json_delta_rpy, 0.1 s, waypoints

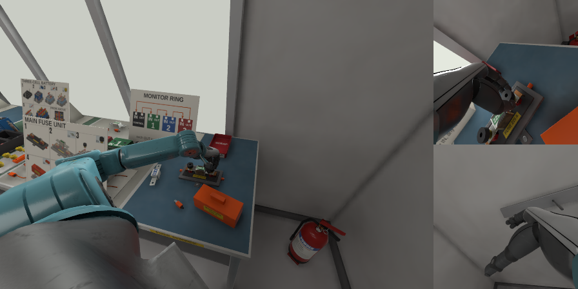R 522 -306 358, 84 31 -44, 34 -94 0, 96, tips 15 -12 123, 21 106 124, 4 106 125. L 441 401 64, 0 -1 -100, -98 -17 1, 20, tips 13 -29 124, 21 -64 125, 4 -65 125. Base. Head 44 38. Camera 118 60 562, 57 55 -61, 69 -72 0

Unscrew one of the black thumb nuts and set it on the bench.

{"right": {"position": {"x": 0.0, "y": 0.0, "z": -0.1}}, "left": {"position": {"x": 1.8, "y": 1.2, "z": 2.2}, "rotation": {"roll": 0.5, "pitch": -0.3, "yaw": 33.2}, "grip": 0.04, "thumb": {"thumb_x": 4.0, "thumb_y": -11.0, "thumb_z": -3.0}, "index": {"index_x": 0.0, "index_y": 6.0, "index_z": -2.0}, "middle": {"middle_x": 0.1, "middle_y": 5.4, "middle_z": -1.8}}, "base": {"forward": 0.0, "left": -0.1, "turn_left": 0.0}, "head": {"pan": -0.7, "tilt": -0.1}}
